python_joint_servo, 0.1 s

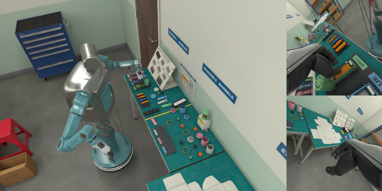R joints -21 50 63 132 59 -101 23, 287 -521 331, 1 0 -100, 91 -42 1, 38, tips 15 20 125, 21 73 125, 4 73 125. L joints -14 42 25 90 82 -83 -81, 299 458 67, 1 -1 -100, -50 87 -1, 17, tips 15 -31 124, 21 -63 126, 4 -63 125. Torso joints 397. Base. Camera 712 -1126 1536, -17 68 -71, 98 17 -7
right.servo_j([-0.375, 0.869, 1.097, 2.306, 1.027, -1.763, 0.397])
right.gripper.move(0.038)
right.move_thumb(0.015, 0.020, 0.125)
right.move_index(0.021, 0.073, 0.125)
right.move_middle(0.004, 0.073, 0.125)
left.servo_j([-0.248, 0.728, 0.443, 1.573, 1.430, -1.443, -1.416])
left.gripper.move(0.017)
left.move_thumb(0.015, -0.031, 0.124)
left.move_index(0.021, -0.063, 0.126)
left.move_middle(0.004, -0.063, 0.125)
torso.move(0.397)
base.move(0.000, 0.000, 0.000)

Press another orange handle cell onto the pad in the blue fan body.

right.servo_j([-0.375, 0.869, 1.096, 2.305, 1.026, -1.763, 0.397])
left.servo_j([-0.268, 0.681, 0.417, 1.695, 1.402, -1.416, -1.324])
left.gripper.move(0.024)
left.move_thumb(0.015, -0.027, 0.124)
left.move_index(0.021, -0.066, 0.126)
left.move_middle(0.004, -0.066, 0.125)
